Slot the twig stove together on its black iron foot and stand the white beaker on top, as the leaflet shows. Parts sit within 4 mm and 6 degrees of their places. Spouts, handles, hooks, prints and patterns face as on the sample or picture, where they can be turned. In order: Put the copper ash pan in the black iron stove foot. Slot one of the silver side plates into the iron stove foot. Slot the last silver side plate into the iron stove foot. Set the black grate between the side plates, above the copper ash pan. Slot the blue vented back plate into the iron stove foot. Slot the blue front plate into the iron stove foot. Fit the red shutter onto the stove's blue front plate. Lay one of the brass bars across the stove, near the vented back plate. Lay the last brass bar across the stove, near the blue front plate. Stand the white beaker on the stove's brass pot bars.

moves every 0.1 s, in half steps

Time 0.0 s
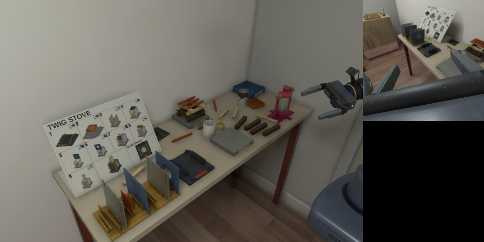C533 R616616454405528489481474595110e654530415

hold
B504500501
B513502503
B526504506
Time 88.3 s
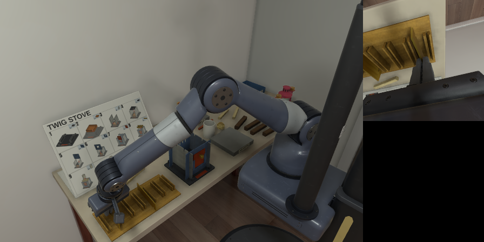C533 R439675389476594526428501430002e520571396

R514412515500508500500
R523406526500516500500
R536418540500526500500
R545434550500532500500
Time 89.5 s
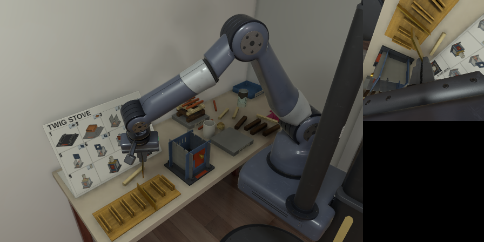C533 R468646421498594535400500495002e538544412

R552488556500536500500
R552488554501536498500
R552486554501536498500
R554486556500538500500
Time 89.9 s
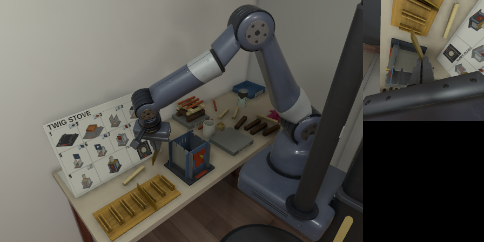C533 R478644431507593535402501519002e543539418

R556488557500538500500
R554488556500538500500
R552488554501536498500
R550488553503536499500
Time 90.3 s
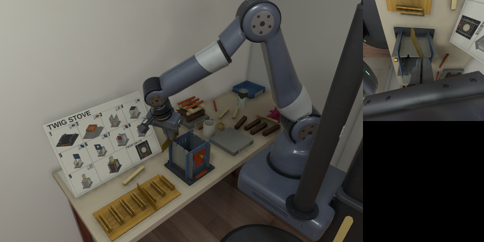C533 R491641445518593531413501549002e548535424

R552486556502538501500
R552488556500538500500
R549500551500534500500
R545512545500530500500
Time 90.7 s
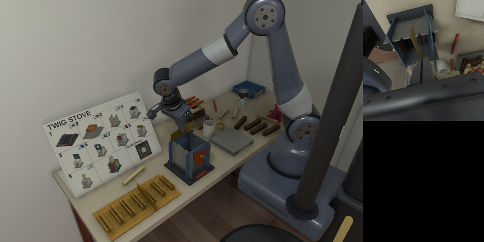C533 R500640455525593526427500569002e553533430

R529520528500520500500
R515522513
R503514503
hold
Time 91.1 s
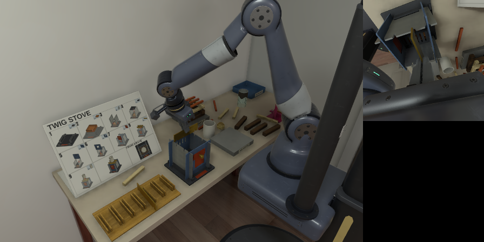C533 R504645459527593523434501575002e552534432

hold
hold
R502506501500502500500
R502516501501502498500
R500518500
